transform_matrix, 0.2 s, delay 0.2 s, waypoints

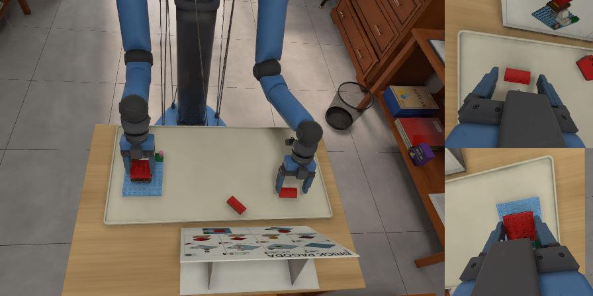R 537 -193 92, 34 -1 -94, -2 -100 0, 63. L 601 307 57, 39 -2 -92, -6 -100 0, 84. Base. Camera 986 -70 949, -52 14 -84, 8 99 12
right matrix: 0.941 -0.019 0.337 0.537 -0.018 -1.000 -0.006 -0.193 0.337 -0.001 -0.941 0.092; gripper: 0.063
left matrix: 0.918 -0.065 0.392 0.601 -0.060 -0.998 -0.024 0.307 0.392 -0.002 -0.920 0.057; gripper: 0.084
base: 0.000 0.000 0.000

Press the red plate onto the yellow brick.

right matrix: 0.945 -0.019 0.326 0.537 -0.018 -1.000 -0.005 -0.193 0.326 -0.001 -0.945 0.092; gripper: 0.053
left matrix: 0.918 -0.065 0.391 0.604 -0.060 -0.998 -0.023 0.307 0.392 -0.002 -0.920 0.030
